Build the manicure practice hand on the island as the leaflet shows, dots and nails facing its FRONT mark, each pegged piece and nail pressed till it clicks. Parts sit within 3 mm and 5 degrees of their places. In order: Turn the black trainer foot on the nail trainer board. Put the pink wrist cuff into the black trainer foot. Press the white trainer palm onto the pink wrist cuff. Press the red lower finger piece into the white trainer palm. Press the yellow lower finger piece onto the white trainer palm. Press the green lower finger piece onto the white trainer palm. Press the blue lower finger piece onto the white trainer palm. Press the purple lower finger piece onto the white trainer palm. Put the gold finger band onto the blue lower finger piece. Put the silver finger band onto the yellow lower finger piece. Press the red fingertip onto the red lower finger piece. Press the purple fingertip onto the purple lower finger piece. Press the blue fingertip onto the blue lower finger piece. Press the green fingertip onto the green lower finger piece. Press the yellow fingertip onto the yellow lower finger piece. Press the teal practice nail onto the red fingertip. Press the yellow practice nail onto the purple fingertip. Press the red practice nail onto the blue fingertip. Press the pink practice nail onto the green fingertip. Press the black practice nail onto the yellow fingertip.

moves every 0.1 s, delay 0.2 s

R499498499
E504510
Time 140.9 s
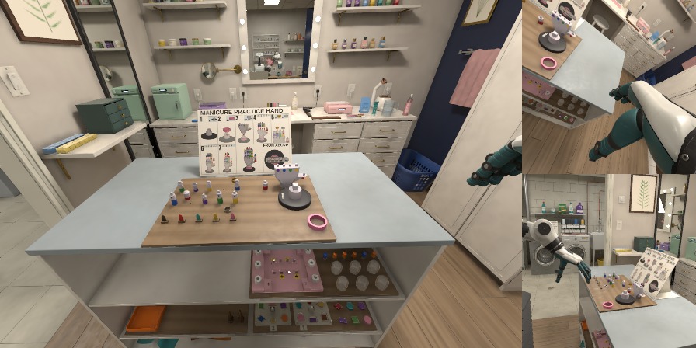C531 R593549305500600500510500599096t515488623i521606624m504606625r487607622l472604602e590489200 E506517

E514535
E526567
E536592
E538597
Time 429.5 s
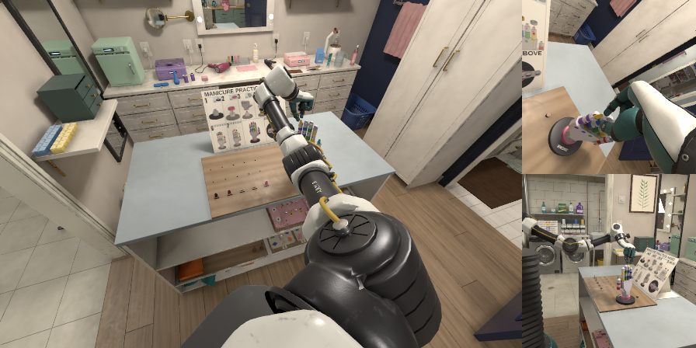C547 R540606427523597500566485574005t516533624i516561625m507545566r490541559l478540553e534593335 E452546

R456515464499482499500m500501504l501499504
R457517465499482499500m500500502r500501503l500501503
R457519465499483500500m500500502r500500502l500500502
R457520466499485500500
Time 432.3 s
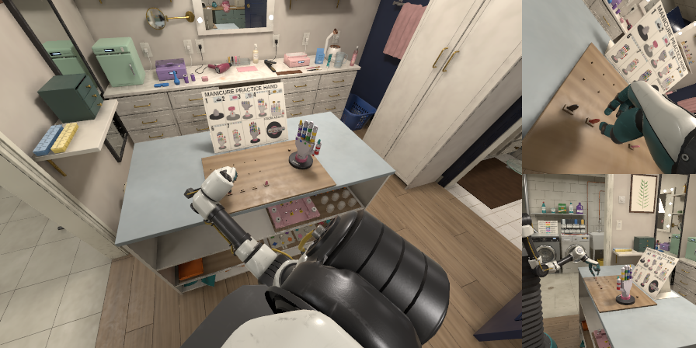C547 R471653374519596521476484596005t515532624i516562625m506543574r490540566l479539560e516632282 E452546

R500502500
R500507501500499500500
R500510501
R500509500
R500505499
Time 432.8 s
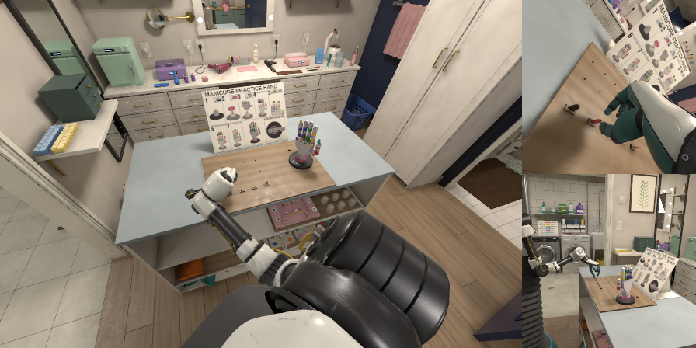C547 R471655375518596520475484596005t515532624i516562625m506543574r490540566l479539560e517632282 E452546

hold
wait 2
Rt500504500i500495500
hold
Rt500504500i500495500
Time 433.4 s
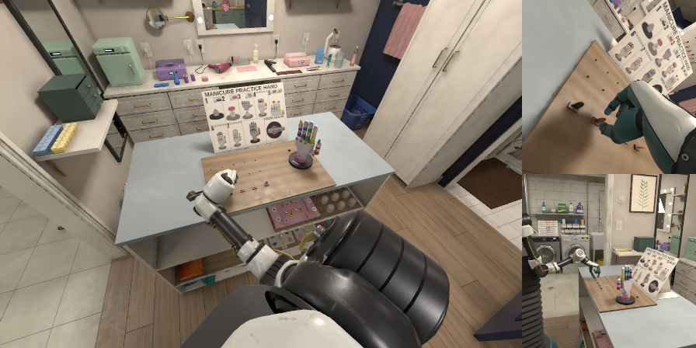C547 R471658375518596521475484596005t515532624i516561625m506543574r490540566l479539560e517633282 E452546

Rt500504500i501495500
Ri501495500
Rt500504500i501495499
Rt500504500
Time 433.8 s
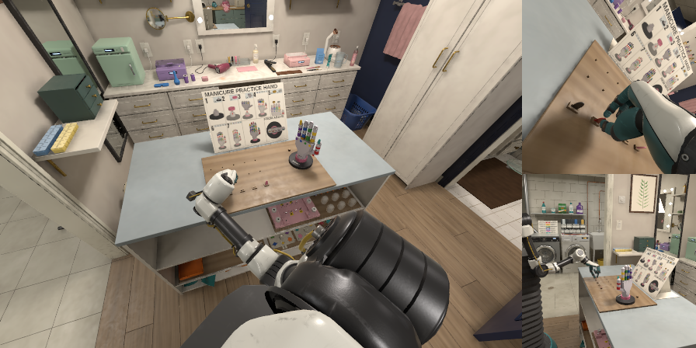C547 R471658375518596521475484596000t515537624i516556626m506543574r490540566l479539560e517633282 E452546

Rt500501499
Rt501505498i501494498m500500499r500500499l500501499
Rt501509496i501489496m500500497r500500497l501500497
Rt501511496i501489496l501500497
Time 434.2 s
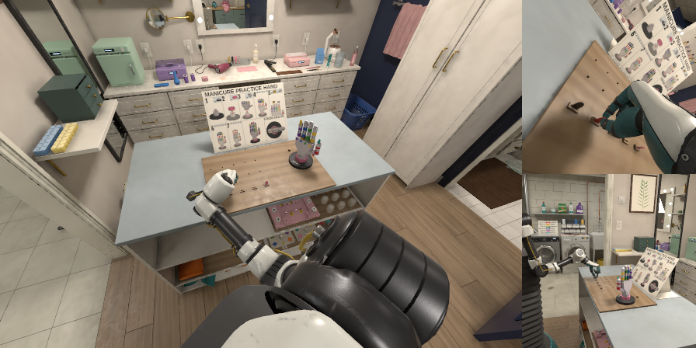C547 R471658375518596521475484596000t515539625i517553625m506543574r490540566l479539560e517633282 E452546

Ri502490496m500500497r500500497l501501497
R500495499t501510497i502490496m500500497r500500497l501500497
R500489499m500500497l500500498
R502478500500502500500m500500497r500500497l500500498
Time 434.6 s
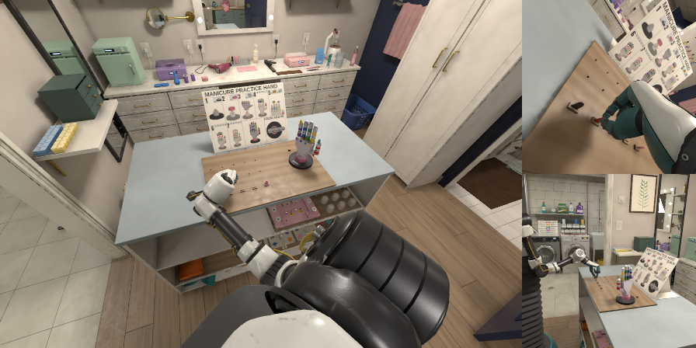C547 R471658375518596521475484596000t515540624i517552625m506544571r490540563l479539556e517633282 E452546

R505467502500506500500
R512459508500509500500m500500497r500501497l500501498
R523456516500511500500
R533457522500513500500m500500497l500501498
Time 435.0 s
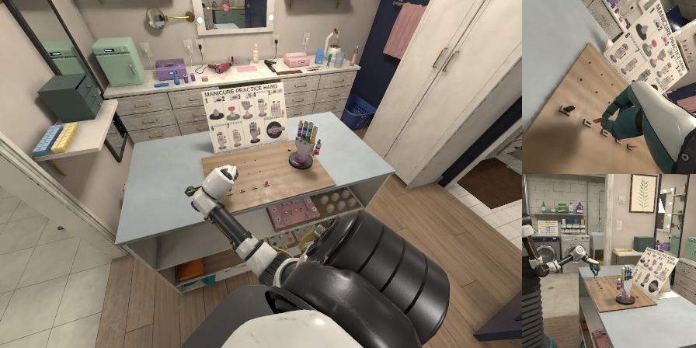C547 R472649376519596520480484597000t515540624i517551625m506544567r490540559l479540554e516631286 E452546

R538457526500514500500r499501499
R540459527500515499500
R540462526500516499500t502510496m500501499r500501499l500501499
R541463527500516499500
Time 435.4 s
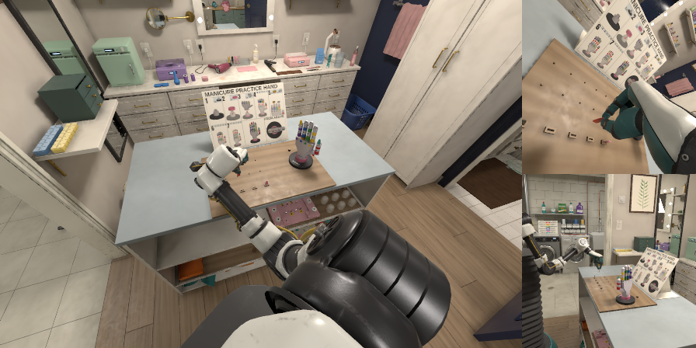C547 R485632385522596516497484599000t515540624i517551625m506544564r490541557l478541552e522626301 E452546

R542463528500515500500
R543465528500514500500
R543467528501513500500
R544468529501513499500
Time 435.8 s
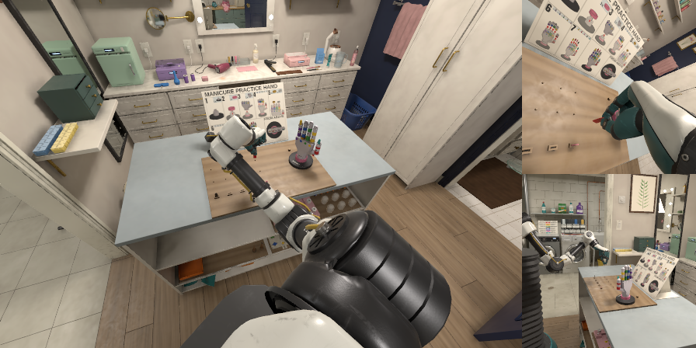C547 R502619396525596511518485597000t515540624i517551625m506545563r490542556l478542551e531616316 E452546

R545470530500514499500
R546472530500516500500
R546474531501518500500
R547475531501518500500
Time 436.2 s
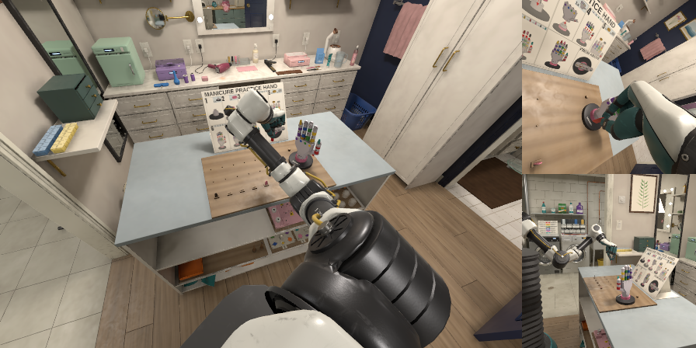C547 R519607408527596506535485592000t515540624i517551625m506545563r490542556l478542551e539603327 E452546

R547477531501518499500
R547482530500517499500
R545489530501517499500
R536498524501515499500
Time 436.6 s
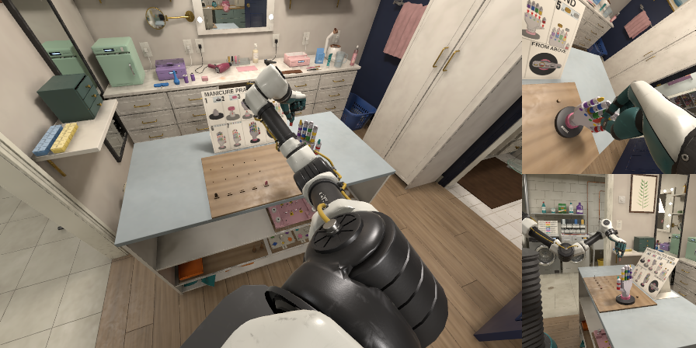C547 R536599418527596500555485582000t515540624i517551625m506545563r490542556l478542551e538594333 E452546

R520508513501512499500
R507511504501507499500
hold
R500501498
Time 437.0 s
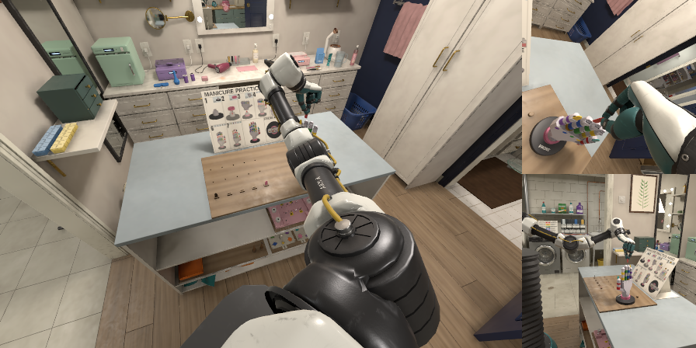C547 R550599428526596494571485569000t515540624i517551625m506545563r490542556l478542551e532584339 E452546

hold
hold
hold
hold
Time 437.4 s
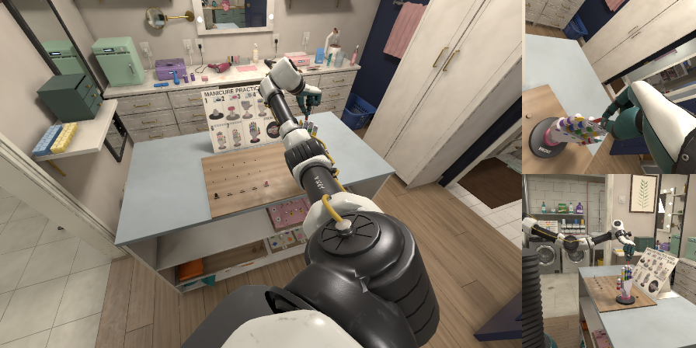C547 R551601428527596494572484567000t515540624i517551625m506545563r490542556l478542551e531585339 E452546

hold
hold
R500497497
hold
hold
R500498498
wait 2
R501501498501503501500
R502504497502506503500
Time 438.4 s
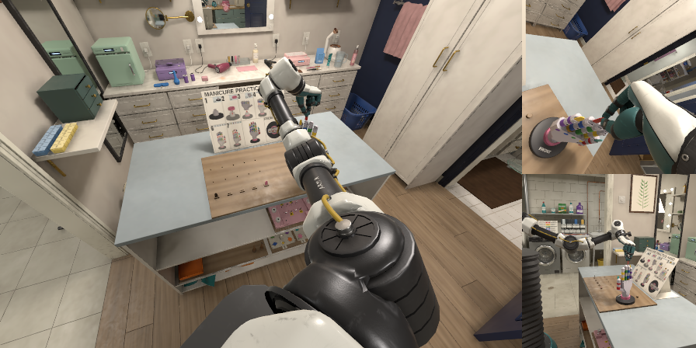C547 R550601428527596494572484567000t515540624i517551625m506545563r490542556l478542551e531585339 E452546

R502507497
R501507497
R500507497
R499506497
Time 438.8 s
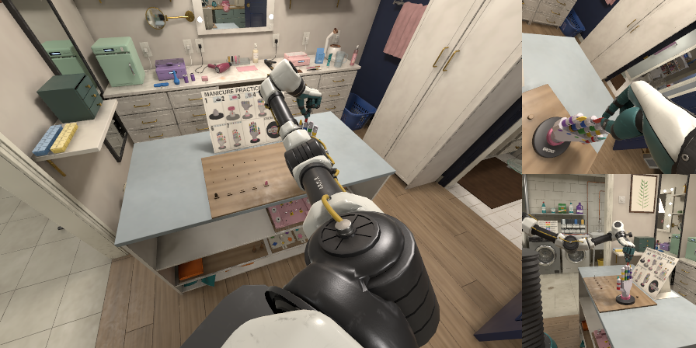C547 R551604428524597494576485563000t515540624i517551625m506545563r490542556l478542551e532585338 E452546

hold
R500503498
hold
hold
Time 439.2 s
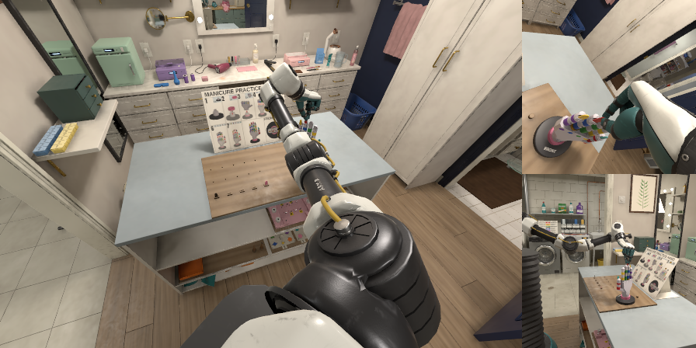C547 R551605428524597495576484563000t515540623i517552625m506545563r490542556l478542551e532586338 E452546

hold
R499503499
R499505500
R498505500
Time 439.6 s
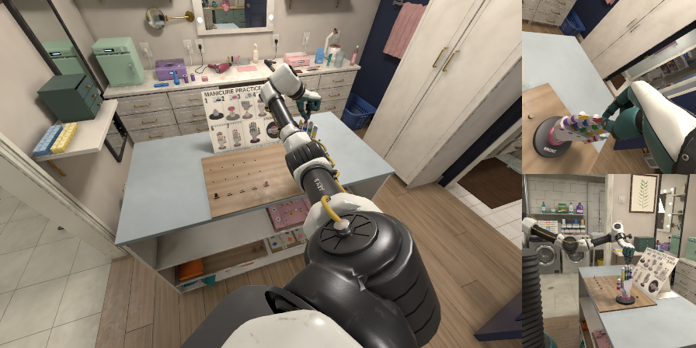C547 R551605428524597495576484563000t515540623i517552625m506545563r490542556l478542551e532586338 E452546

R498504499t503508497r499501499
R497503497
hold
R499503497
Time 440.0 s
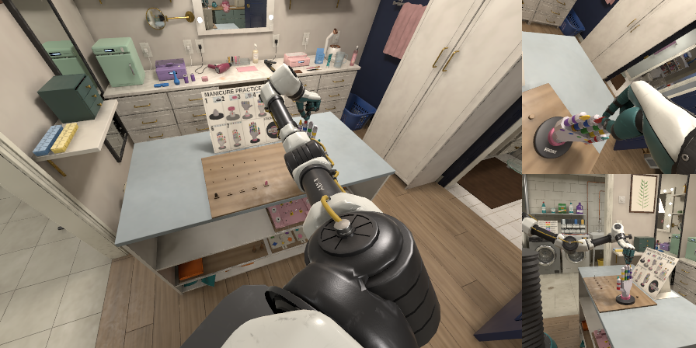C547 R551606429524597495576484563000t514541623i517552625m506545563r490543556l478542551e531586339 E452546

R500503497
R500503498
R500503499
Rt504507498
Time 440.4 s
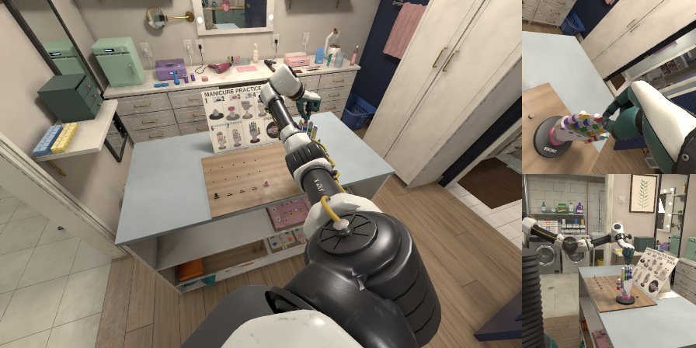C547 R551606428524597495576484563000t514541623i517552625m506545563r490543556l478542551e532587338 E452546

R500503500
R499503500
hold
hold
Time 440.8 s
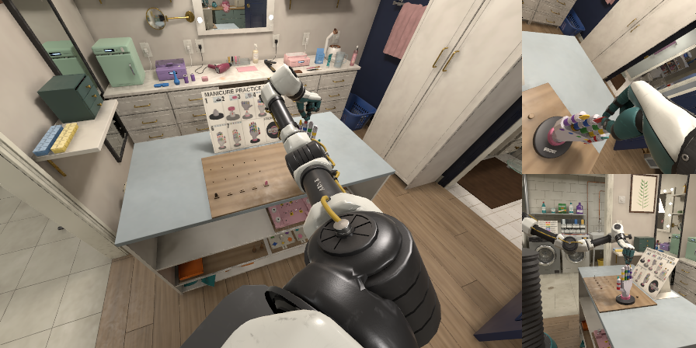C547 R551606428524597495576484563000t514541623i517552625m506545563r490543556l478542551e532586339 E452546

R498503498
hold
hold
R498503498
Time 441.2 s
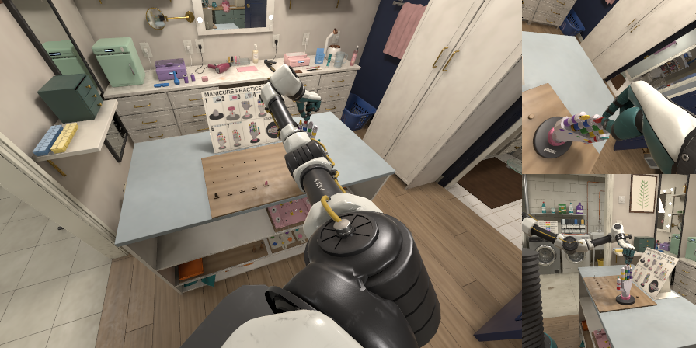C547 R551606428524597495576484563000t514541623i517552625m506545563r490543556l478542551e532586339 E452546

hold
hold
R498504499
R497505499
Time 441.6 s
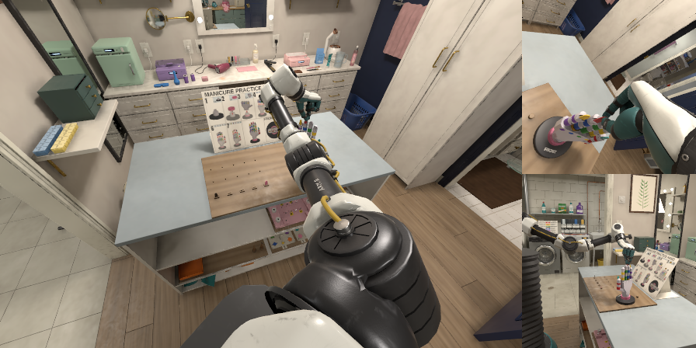C547 R551606428524597495576484563000t515541623i517552625m506545563r490543556l478542551e532586339 E452546

hold
R496505498
Rt505507498
R497504497
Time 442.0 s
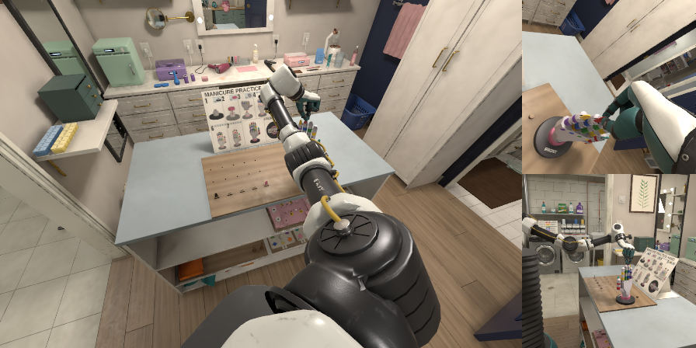C547 R551606429524597495576484563000t514541623i517552625m506545563r490543556l478542551e532586339 E452546

R498504497
R499504497
R500504499
hold
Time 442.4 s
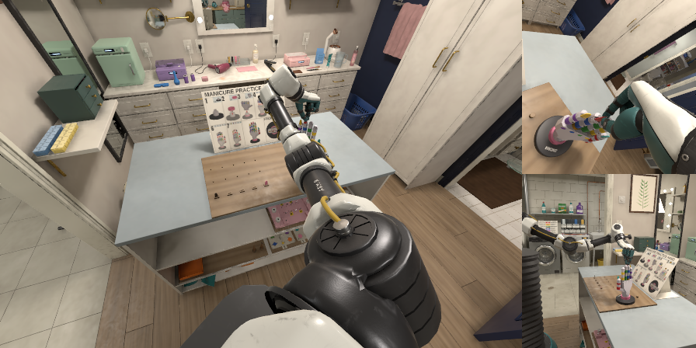C547 R550606428525597495576484563000t515541623i517552625m506545563r490543556l478542551e532587338 E452546

R500503500
R499503500
hold
R498503500
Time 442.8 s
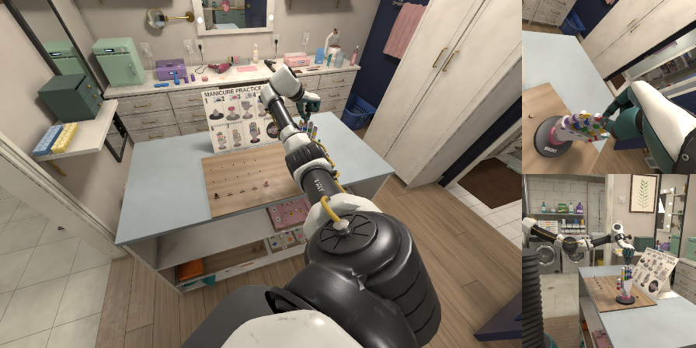C547 R551606428524597495576484563000t515541623i517552625m506545563r490543556l478542551e532587338 E452546

R497503499
R497503498
hold
hold
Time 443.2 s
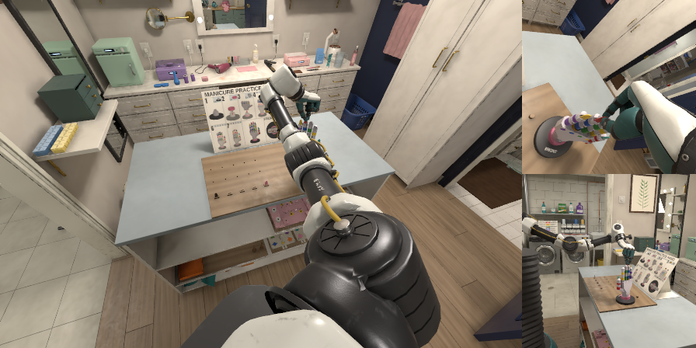C547 R551606428524597495576484563000t515541623i517552625m506545563r490543556l478542551e532587339 E452546

hold
R499499499
R498495500
R498495500
hold
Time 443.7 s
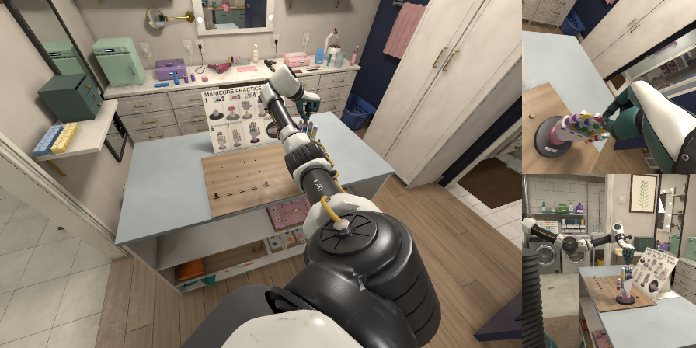C547 R550606428524597495576484563000t515540623i517552625m506545563r490543556l478542551e531586339 E452546

hold
hold
hold
hold
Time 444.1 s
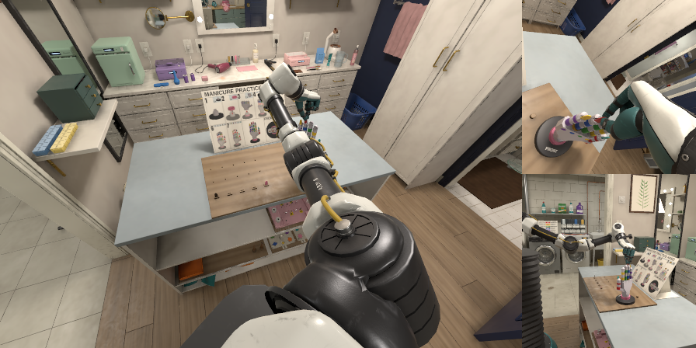C547 R550605428524597494576485563000t516540623i517552625m506545563r490543556l478542551e531586338 E452546

R500497498
hold
hold
hold
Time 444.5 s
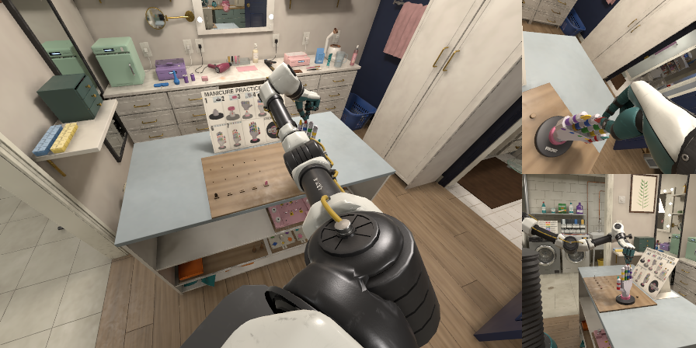C547 R550605428524597494576485563000t516540623i517552625m506545563r490543556l478542551e531586338 E452546

R501503497
R502508496
R502509496
R501507497
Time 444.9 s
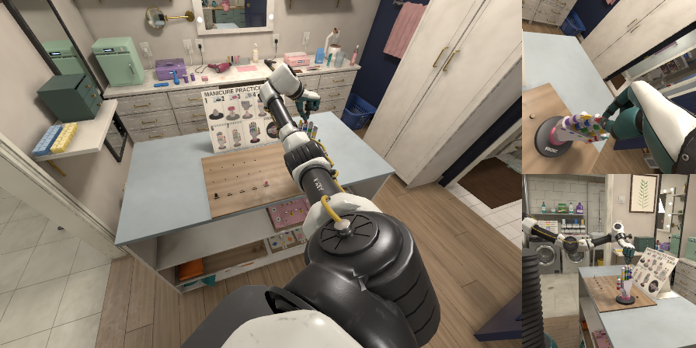C547 R550606428524597495576484563000t516540623i517552625m506545563r490543556l478542551e531586338 E452546

hold
hold
hold
hold
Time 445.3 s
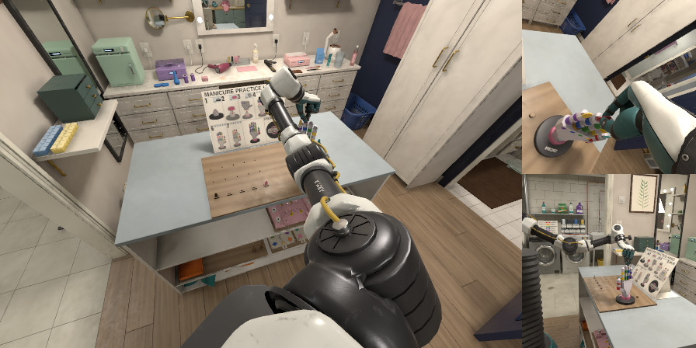C547 R551607428524597495576484563000t517540623i517552625m506545563r490543556l478542551e532587338 E452546

R499498499t501508498i502489496
R499496500
hold
hold
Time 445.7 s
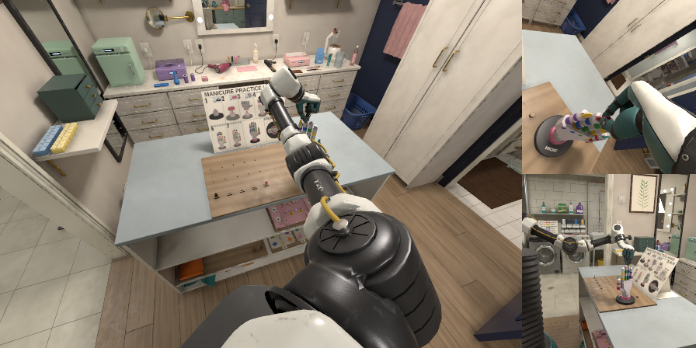C547 R551607428524597495576484563000t517539624i518552625m506545563r490543556l478542551e532587338 E452546

Rt500509497
hold
R500498498
R500494498
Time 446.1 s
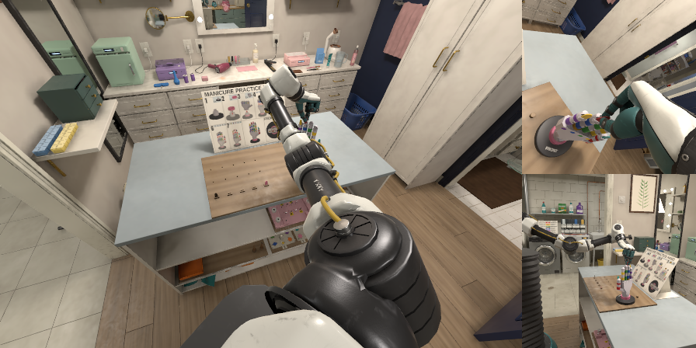C547 R550607428524597494576485563000t517539624i518551625m506545563r490543556l478542551e532587338 E452546

R500487498
R498475496500497500500
R494463493500492499500
R484460486500486499500
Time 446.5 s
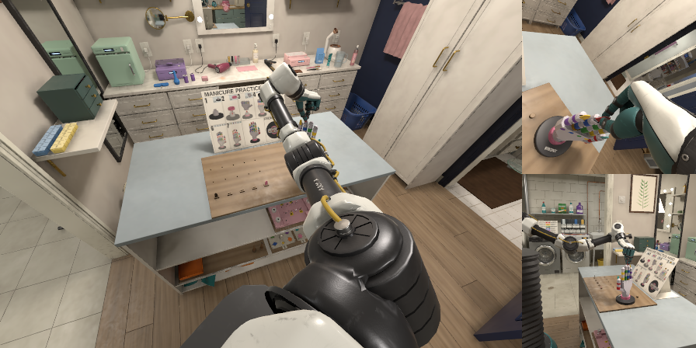C547 R550604428524597494576485563000t517539624i518551625m506545563r490543556l478542551e532586338 E452546

R471468477500481499500
R459482469500479499500
R453496465500479498500
R450506465499481499500
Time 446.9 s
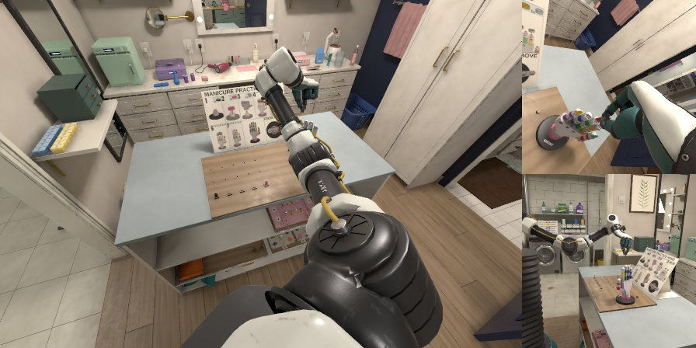C547 R542591422526596500561483577000t517539624i518551625m506545563r490543556l478542551e536587337 E452546

R449511465499482499500
R449512465499484499500
R450514465499485499500
R450515465499487500500
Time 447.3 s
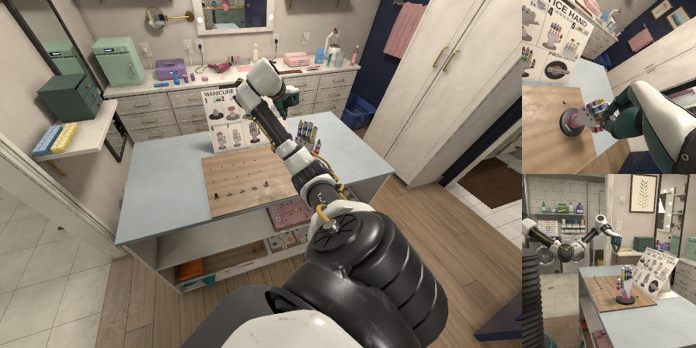C547 R521594408528596508536482591000t517539624i518551625m506545563r490543556l478542551e536600330 E452546

R450515465499489500500
R451516465499490500500
R451517466500490500500
R452519466500489499500
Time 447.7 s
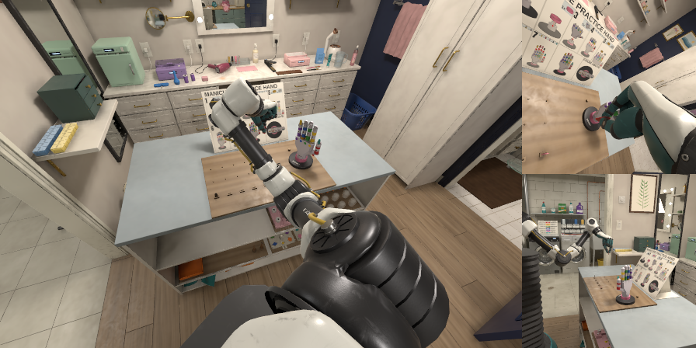C547 R504600397527596511523482596000t517539624i518551625m506545563r490543556l478542551e526609324 E452546

R453519466500488499500
R455524468500486499500
R461532472500483499500
R469542477499481499500
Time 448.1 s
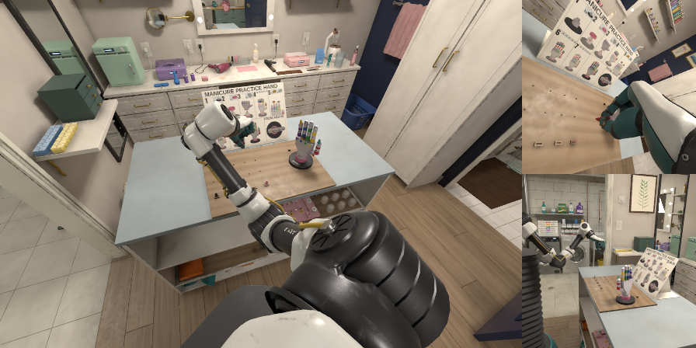C547 R483609383526595516505482598000t517539624i518551625m506545563r490543556l478542551e506620305 E452546

R478550482499483499500
R485556487500486500500t499509497
R490559491500488500500
R494558494500490500500
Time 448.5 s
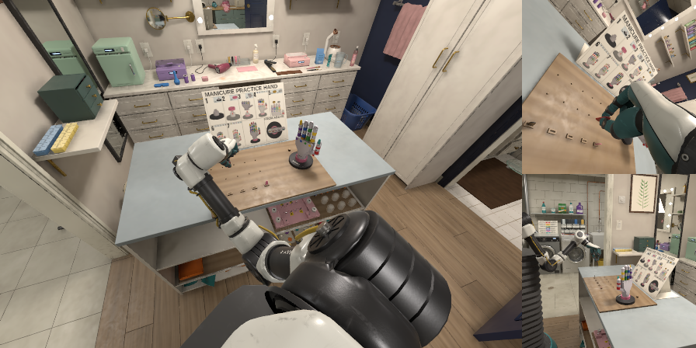C547 R473625377524595521484483597000t517539624i518551625m506545563r490543556l478542551e506626293 E452546

R496555496500492500500
R498548497500494500500
R499534498
R500520499501498500500
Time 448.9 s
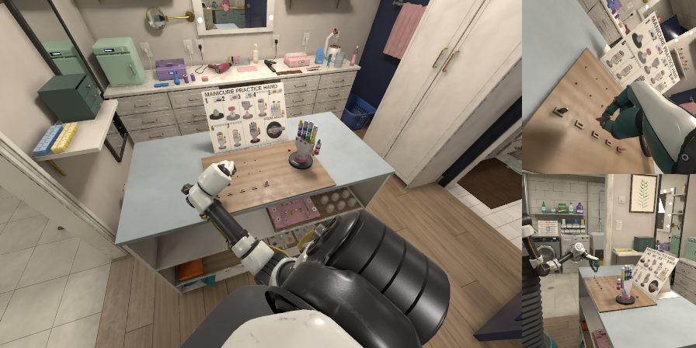C547 R471651375522595523471484594000t517539624i518551625m506545563r490543556l478542551e515632282 E452546

hold
hold
R500498499500500501500
hold
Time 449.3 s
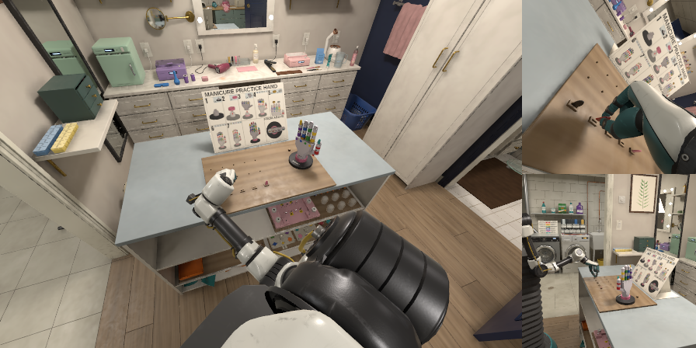C547 R471656375521595524469483594000t517539624i518551625m506545563r490543556l478542551e517633280 E452546

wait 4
R500498500
hold
hold
hold
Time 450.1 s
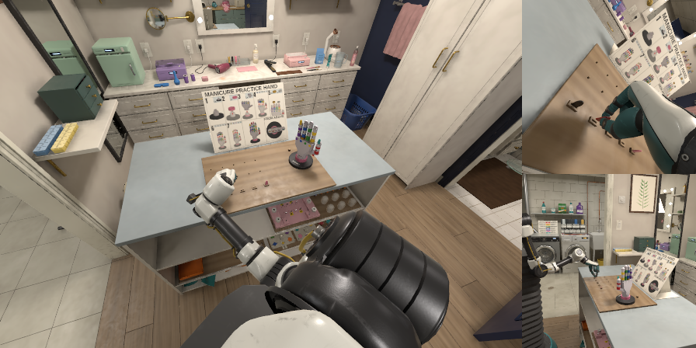C547 R471656375521595524469483594000t517539624i518551625m506545563r490543556l478542551e518633280 E452546

R498502500500504495500
R498505500500507491500
R497506499500506493500
R499506499
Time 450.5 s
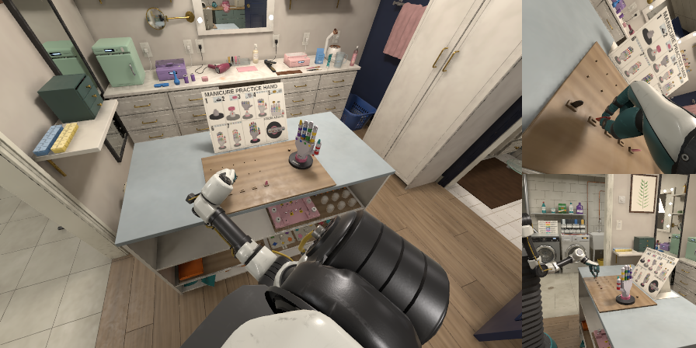C547 R470657375525594523472484595000t517539624i518551625m506545563r490543556l478542551e516633281 E452546

R500505499
R501505499
R500502499
hold
